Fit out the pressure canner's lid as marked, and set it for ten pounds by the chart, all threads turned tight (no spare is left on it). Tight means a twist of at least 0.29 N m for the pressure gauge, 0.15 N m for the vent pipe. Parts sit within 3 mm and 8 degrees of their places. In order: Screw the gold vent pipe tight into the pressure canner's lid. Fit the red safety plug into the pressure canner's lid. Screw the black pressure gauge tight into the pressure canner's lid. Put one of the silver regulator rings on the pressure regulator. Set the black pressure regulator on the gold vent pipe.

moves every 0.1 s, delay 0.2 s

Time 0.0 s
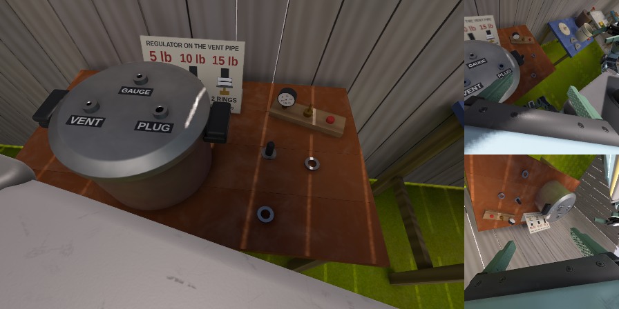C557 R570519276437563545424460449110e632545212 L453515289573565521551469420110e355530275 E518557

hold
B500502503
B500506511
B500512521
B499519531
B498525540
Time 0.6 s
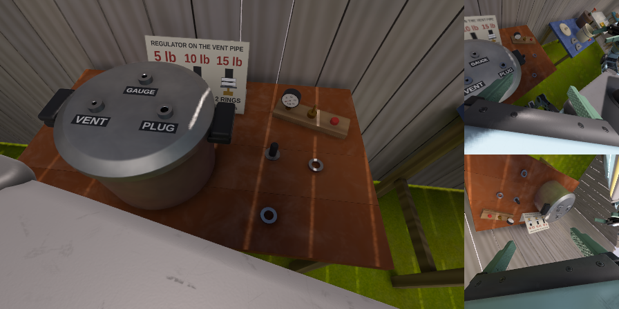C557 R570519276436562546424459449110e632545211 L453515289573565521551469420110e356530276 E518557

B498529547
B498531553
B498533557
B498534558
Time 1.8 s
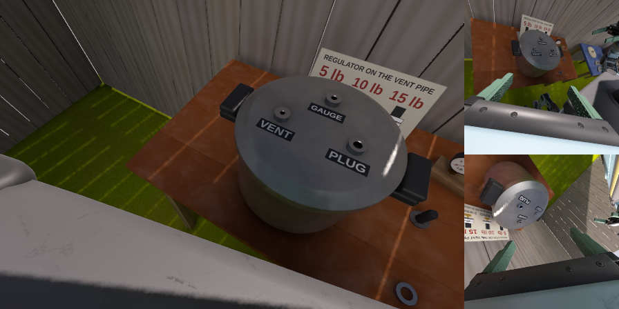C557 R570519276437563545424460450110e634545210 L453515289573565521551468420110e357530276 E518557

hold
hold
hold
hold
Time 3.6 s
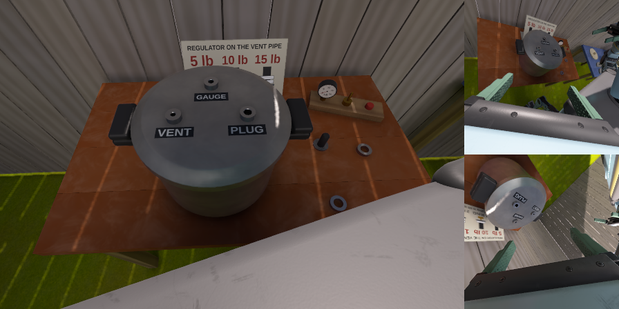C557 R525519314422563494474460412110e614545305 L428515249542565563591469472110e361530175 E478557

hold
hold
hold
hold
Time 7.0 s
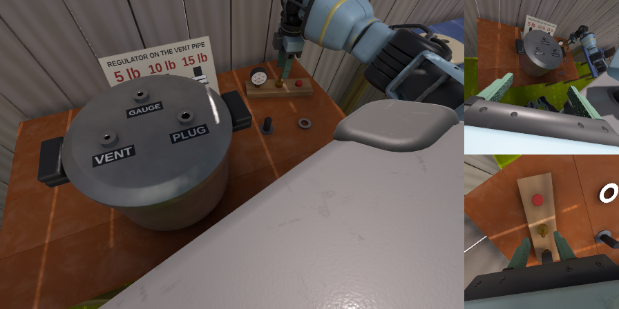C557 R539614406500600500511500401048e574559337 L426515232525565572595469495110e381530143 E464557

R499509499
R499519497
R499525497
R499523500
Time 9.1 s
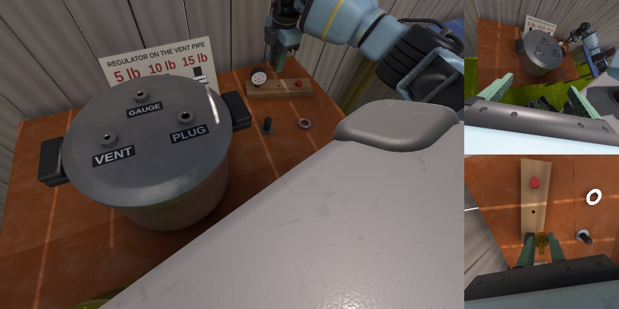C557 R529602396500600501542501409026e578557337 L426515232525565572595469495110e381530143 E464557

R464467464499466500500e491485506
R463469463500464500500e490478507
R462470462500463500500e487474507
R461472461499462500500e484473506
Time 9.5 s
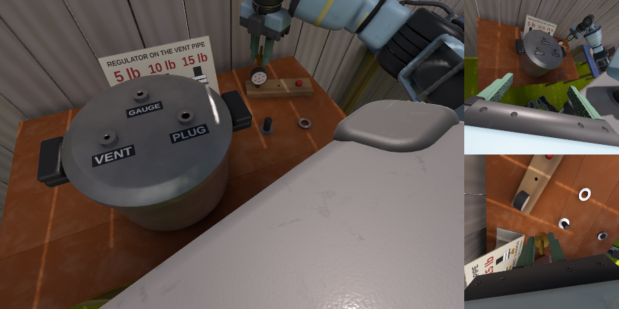C557 R514587381500600500580500440026e576551338 L426515232525565572595468495110e381529143 E464557

R461474461499461500500e479473506
R460475461500460500500e475473505
R460476461500461500500e474474503
R460477460500462501500e470473502 Le500500500
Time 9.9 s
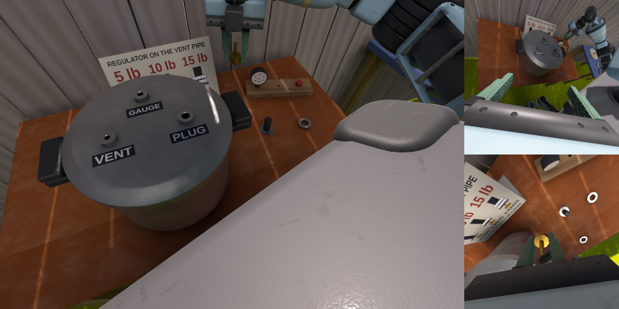C557 R497575364500600500600500494026e569540341 L426515232525565572595469495110e381530143 E464557

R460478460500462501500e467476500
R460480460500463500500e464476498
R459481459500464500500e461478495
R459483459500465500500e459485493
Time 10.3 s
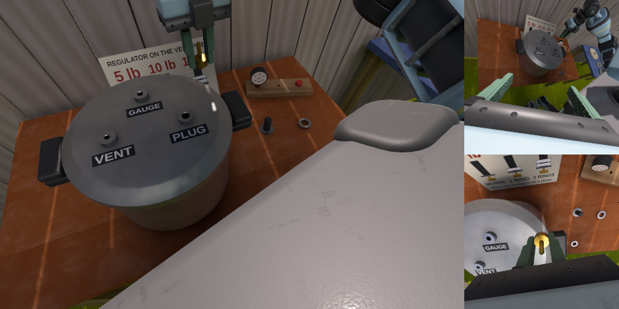C557 R479565347500600500586500551026e556529342 L426515232525565572595469495110e381530143 E464557

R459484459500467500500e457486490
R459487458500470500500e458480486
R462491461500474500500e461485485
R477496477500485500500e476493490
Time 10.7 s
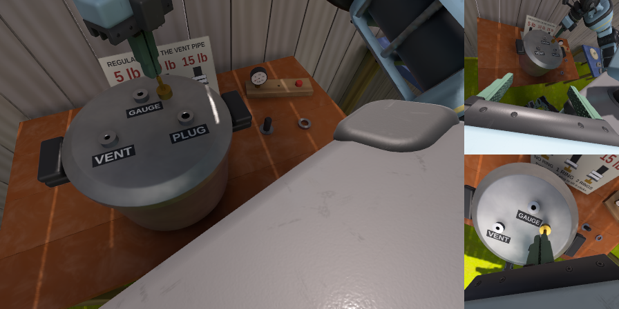C557 R461558329500600500550500587000e538521339 L426515232525565572595469496110e381530143 E464557

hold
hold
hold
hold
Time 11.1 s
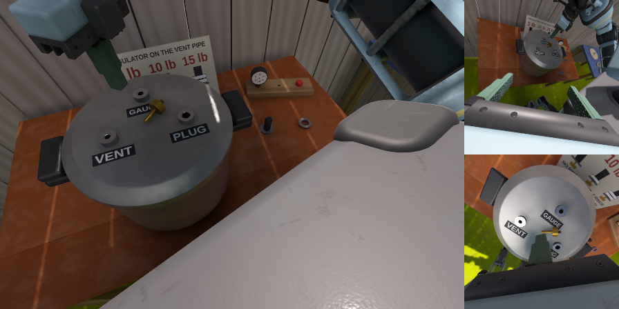C557 R453556321501600500532499595000e527516335 L426515232525565572595468495110e381530143 E464557

R502502501505507498540
R504504504510515496540
R506505506517523494540e492476489
R508505507523529494529e489464482
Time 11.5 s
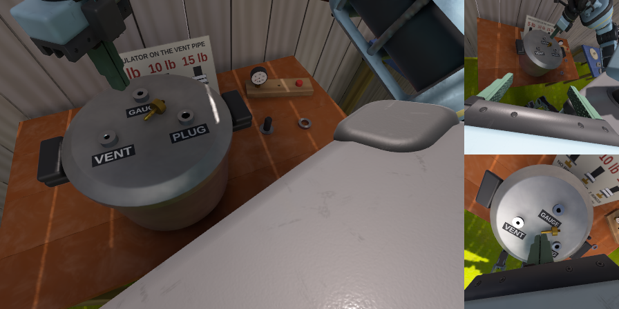C557 R453557322503600505539494592008e527515335 L426515232525565572595469495110e380530143 E464557

R509504507527533496500e484465478
R509504508529535499500e481476479
R508503508529535504500e481485482
R508504506528535509500e483482479
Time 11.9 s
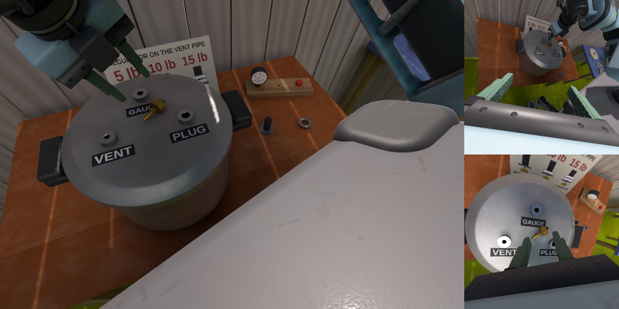C557 R457559325519592535572463558044e522503328 L426515232525565572595469495110e380530144 E464557

R507505505524535514500e488483482
R506506503520535519500e493492490
R505508503516533522500e498499498
R504509502512529521500e500501501
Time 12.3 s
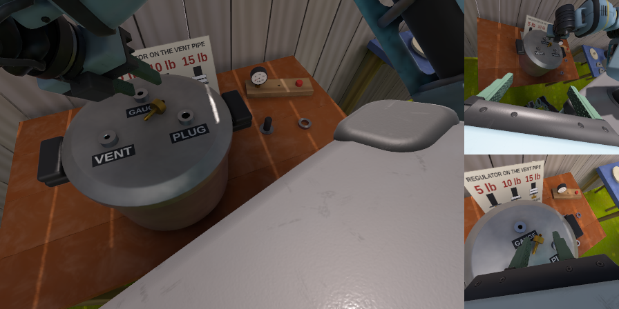C557 R460561327531577555593464498044e514496320 L426515232525565572595469495110e381530144 E464557

R502510501509523517500e500502501
R501512500507518513500
R500513500504510507500
R500512500
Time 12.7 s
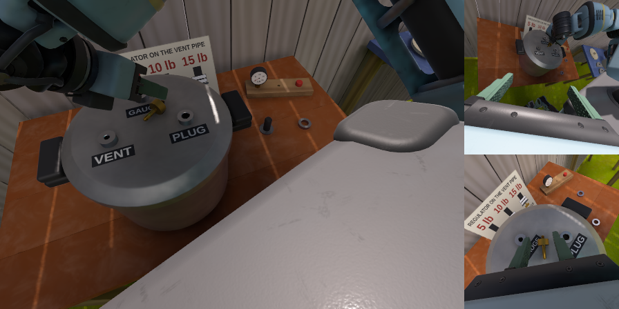C557 R462565328532576557590495456044e514496319 L426515232525565572595469495110e380529143 E464557

R500508500
hold
hold
hold
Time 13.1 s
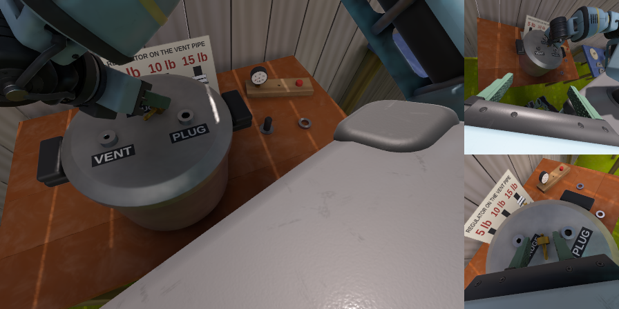C557 R462569328532576557587500451044e512498320 L426515232525565572595469495110e380530144 E464557

R500507500
R500513500
R500514500
R501511500500500500460
R501507499500500500460
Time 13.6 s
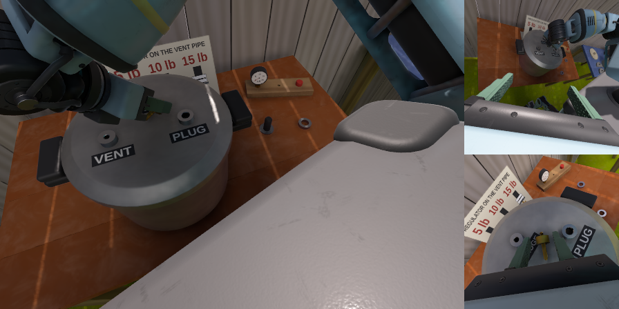C557 R462572328532576557587500451044e512500320 L426515232525565572595469495110e380530144 E464557

R500502500500500500465
hold
R500499500
R500491500
R499481499499500502500
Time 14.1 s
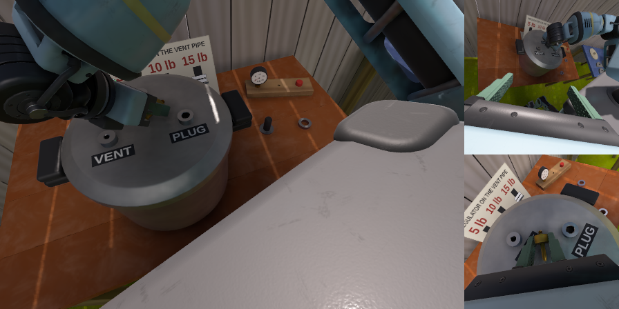C557 R462575328532576557587500451026e511501321 L426515232525565572595469495110e380530144 E464557

R498479495491501508500
R498483489481502514500
R496488485473502520500e542502524
R494492482468502523500e547511527
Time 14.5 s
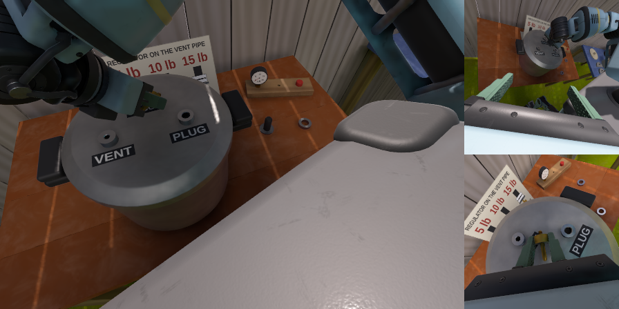C557 R462569327528581552587501451026e515498322 L426515232525565572595468495110e380530144 E464557

R494493479466503524500e548521528
R494493479465503524500e546529526
R494492479464503523500
R494492479465503522500
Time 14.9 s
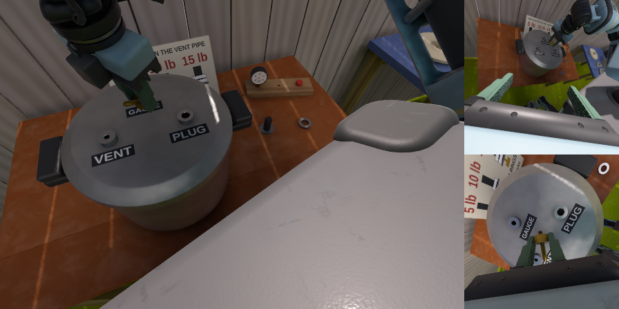C557 R459564319499599510584507446026e535503333 L426515232525565572595468495110e380530143 E464557

R494492480468503520500
R495494482472502517500
R497497484477501514500
R498500487481501511500
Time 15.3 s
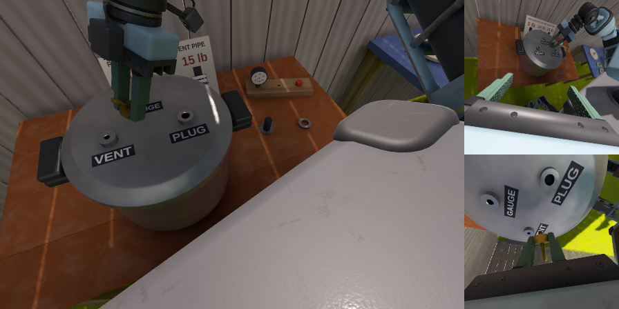C557 R456561310466587463579505439026e552519341 L426515232525565572595468495110e381530143 E464557

R498503492488501507500
R499506497494501503500e505509500
R500504499497500501500e502502500 Le500500501
hold
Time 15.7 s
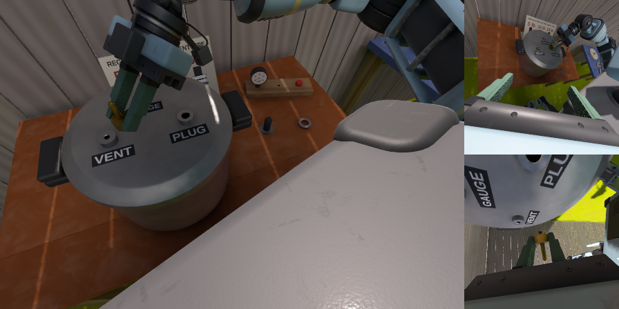C557 R455561304452566442577501436026e558531342 L426515232525565572595469495110e380530143 E464557

hold
hold
R491503502
R482505505
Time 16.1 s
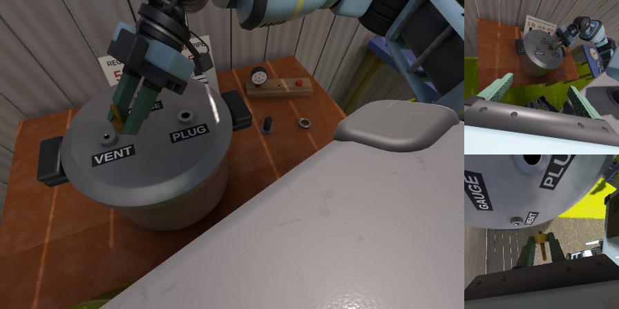C557 R455562304451564441577500436026e559532342 L426515232525565572595469495110e380530143 E464557

R476506507
R475506508
R478506507
R483507505
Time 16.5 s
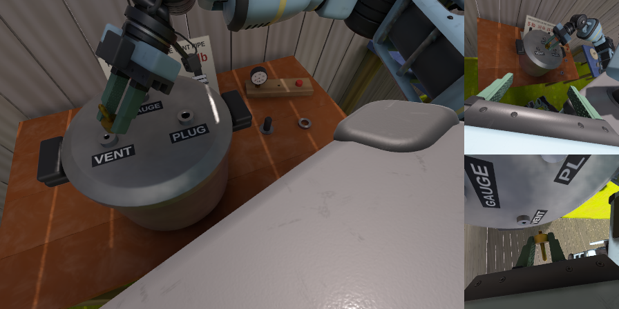C557 R449563306452564441577499437026e553533342 L426515232525565572595469495110e380530143 E464557

R491510503
R497512501
R500512500
R500510500
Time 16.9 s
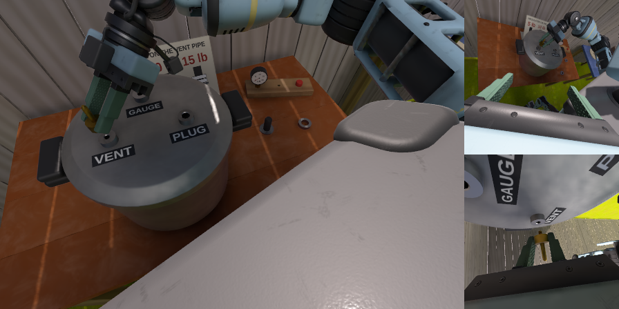C557 R442567309452564441577500437026e545535342 L426515232525565572595469495110e381530144 E464557

R500508500
R500507500
R500505500
hold
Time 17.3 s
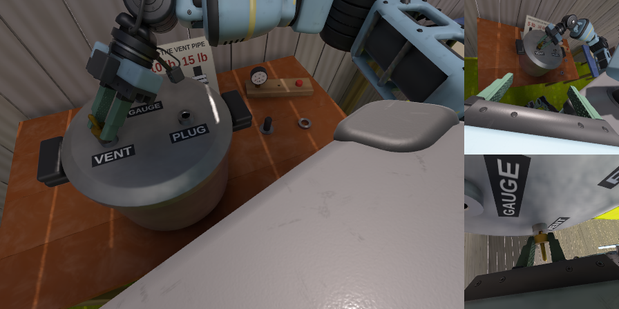C557 R441571309451564441577500436026e545538342 L426515232525565572595469495110e380530143 E464557

hold
R499502501500500500512
hold
R500501500
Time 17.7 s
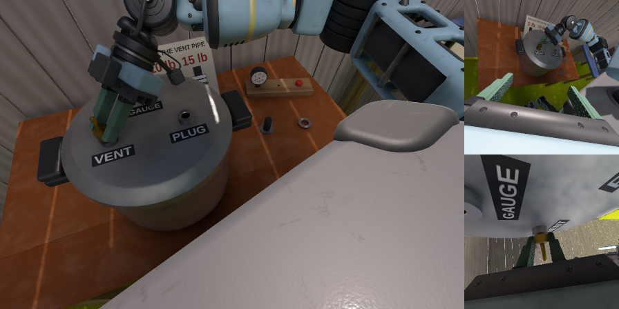C557 R441572309452564441577500437026e545538342 L426515232525565572595469495110e380530143 E464557

hold
hold
hold
hold
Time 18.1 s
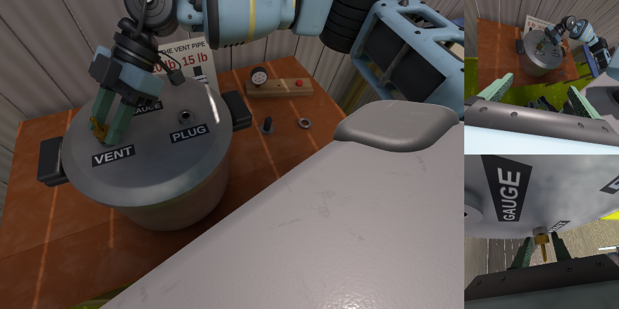C557 R442573309452564441577499437038e545538342 L426515232525565572595469495110e380530143 E464557

R500499500504489498510
R501498499509476495500e467488494
R500497499513468494500
R501497499515463495500
R502497499517458497500
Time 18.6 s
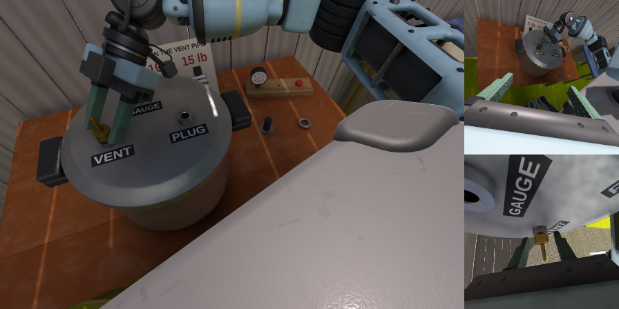C557 R442572309465570438587500451048e538536341 L426514232525565572595469495110e380530144 E464557

R502497500519455500500e451477476
R501498501521453503500
R501498501521452507500
R501500501518452510500
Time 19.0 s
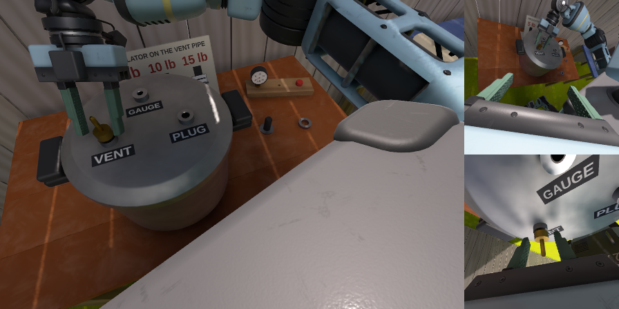C557 R442571309505585448599501510048e517528333 L426515232525565572595469495110e380530143 E464557

R500499502516454512500
R500500502513457513500
R500500501509460514500e512492506
R500500500506466513500
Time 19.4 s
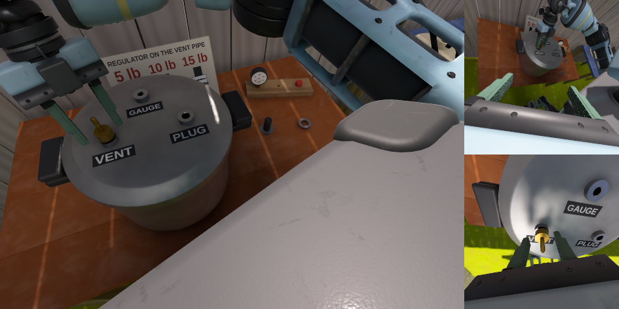C557 R442571310517597484568501574048e510522328 L426515232525565572595469496110e381530143 E464557

R499500500504472511500
R499499500501484507500
R500500500500495502500
hold
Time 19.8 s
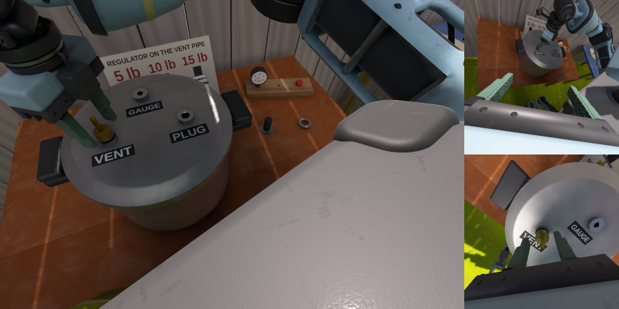C557 R442570310502600500521499598048e515520331 L426515232525565572595469495110e380530144 E464557

hold
R500505501
R501510501500500500460
R501508501500500500460
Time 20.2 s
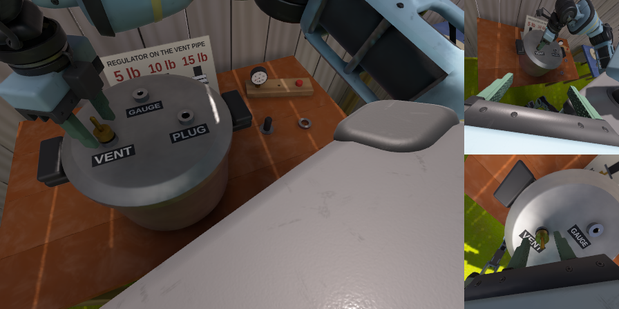C557 R442570310500600500516500599048e516520331 L426515232525565572595469495110e380530144 E464557

R500503500500500500460
R500500500500500500472
hold
hold
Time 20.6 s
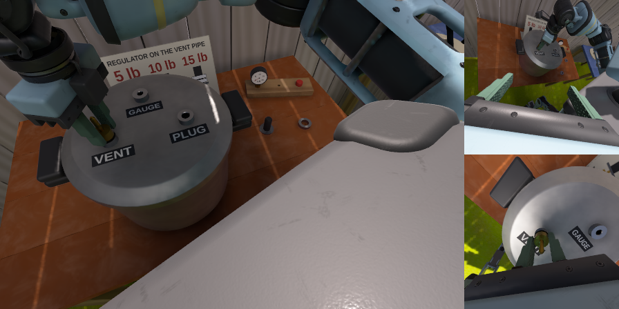C557 R442573310500600500516500599027e516521332 L426515232525565572595469495110e380530144 E464557

R500501500500512500500
R500501500500525500500
R500501500500538500500
R500501500500549500500
R500501500500554500500e502492499
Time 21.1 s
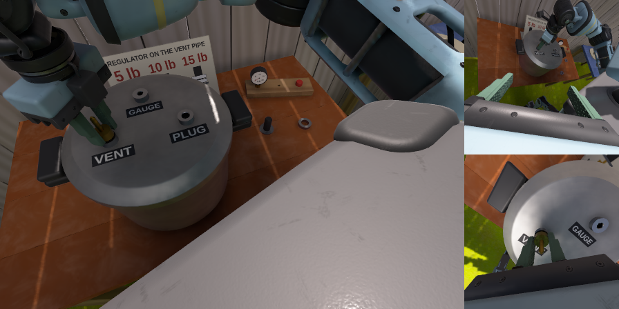C557 R442573310500600500534500594027e516521332 L426515232525565572595469495110e380530144 E464557

R500501501500554500500
R500501501499554500500
R500501501499555500500
R500501501500555500500
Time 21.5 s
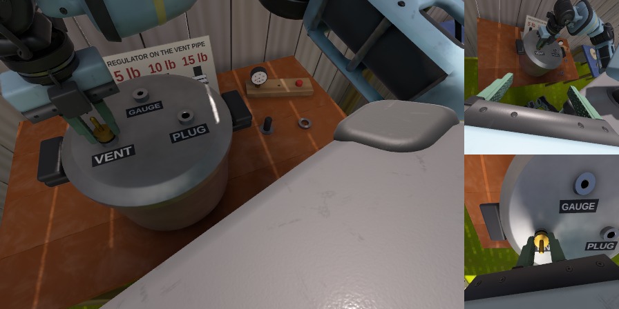C557 R442573310500600500590500544027e517519331 L426515232525565572595469495110e380530144 E464557

R500501501500554500500e501491498
R500501501499554500500
R500501501499555500500
R500501501500555500500
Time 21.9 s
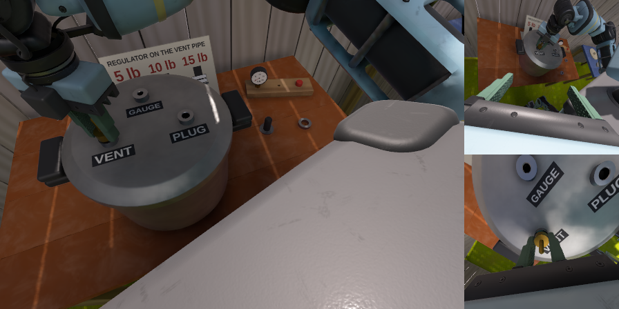C557 R442573310500600500593500464027e517516330 L426515232525565572595469495110e380530143 E464557

R501501500500555500500
R501501500499555500500e500490497
R501501500499554500500
R501501500499554500500
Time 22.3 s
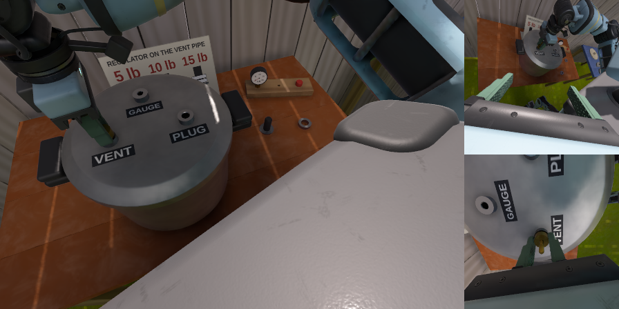C557 R442573310500600500537500407027e517513330 L426515232525565572595469495110e380530143 E464557

R501501500499555500500
R500501500499555500500e500488495
R500501499499554500500
R500501499499554500500
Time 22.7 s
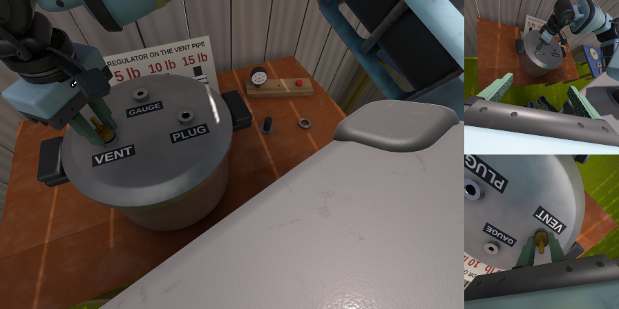C557 R442573310500600501457501410027e517509328 L426515232525565572595469495110e381530143 E464557

R500501499499555500500
R500501499499555500500
R500501499499554500500
R500501499499554501500
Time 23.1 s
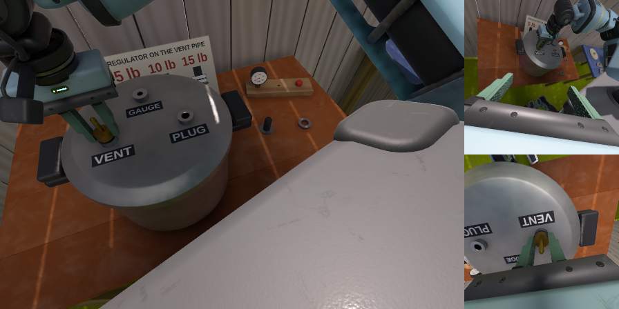C557 R442573310500600501404501471027e516504326 L426515232525565572595469495110e380530143 E464557

R499501499499553501500e499487492
R499500499499543501500
R499500499499531501500
R499500499500516501500
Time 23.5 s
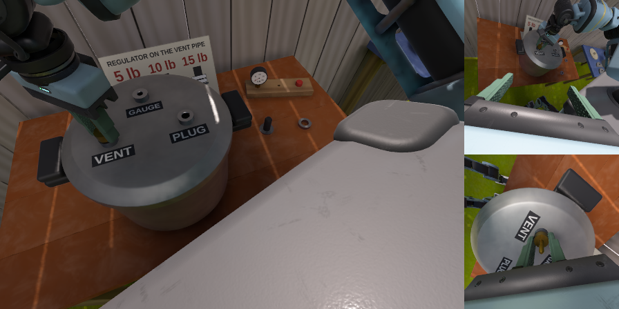C557 R442573310501600501413500549027e516499323 L426515232525565572595469495110e380530143 E464557

R499500499500505501500
hold
hold
R499500499500499501512
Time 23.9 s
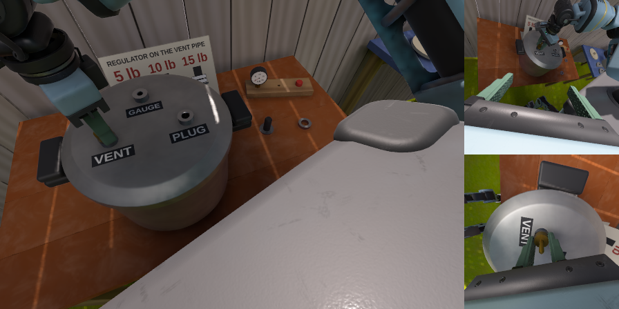C557 R443573310501600500431500572027e516496321 L426515232525565572595469495110e380530143 E464557

hold
hold
R500500500500500500500
R500500501500494500500
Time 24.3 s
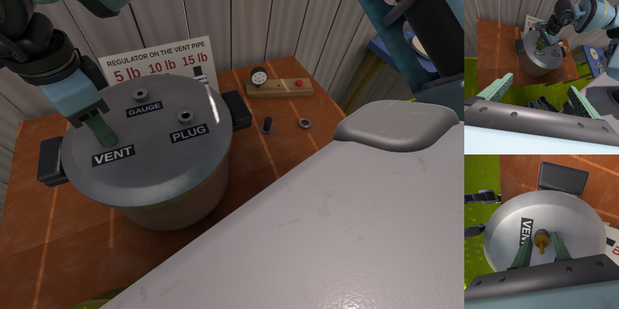C557 R442573310500600500431500572039e516496321 L426515232525565572595469495110e380530143 E464557

R500500501500483500500
R500500500500469500500
R500500500500456500500
R500500500500448500500
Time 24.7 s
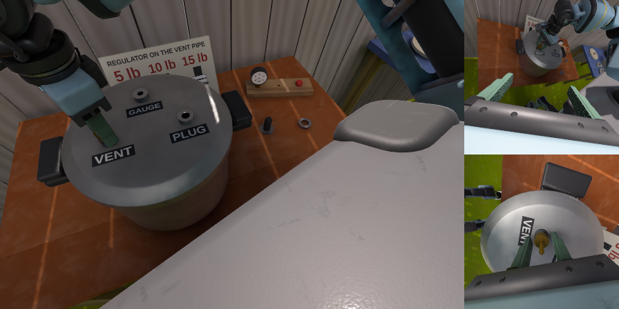C557 R442573310500600500423500564039e516497322 L426515232525565572595469495110e380530143 E464557

R500500500500446500500
R500500500500445500500e502510506
R500500501500445500500
R500500500500446500500
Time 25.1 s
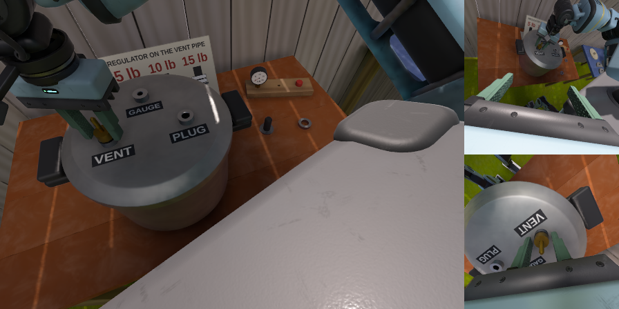C557 R442573310500600500400500496039e517503325 L426515232525565572595469495110e380530143 E464557

R500501500500446501500
R500501500500445501500e501508504
R500500500501445500500
R500499500501446500500
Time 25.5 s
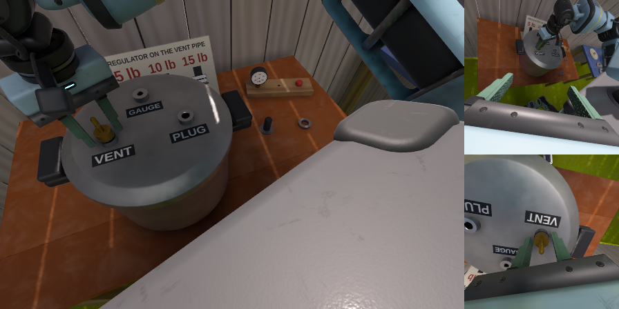C557 R442573310500600500435500424039e517508328 L426515232525565572595469495110e381530143 E464557

R500500500500446500500
R500500500500445500500
R500500500500445500500e500506502
R500500500500446500500
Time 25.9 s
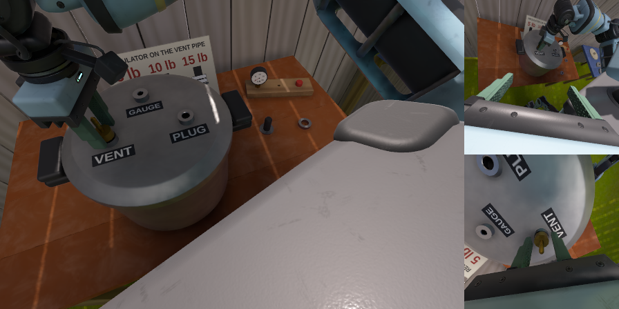C557 R442573310500600500512500401039e517512329 L426515232525565572595469495110e380530143 E464557

R500500500500446500500
R500501500500445500500
R500501500500445501500
R501500500500445500500e501506502
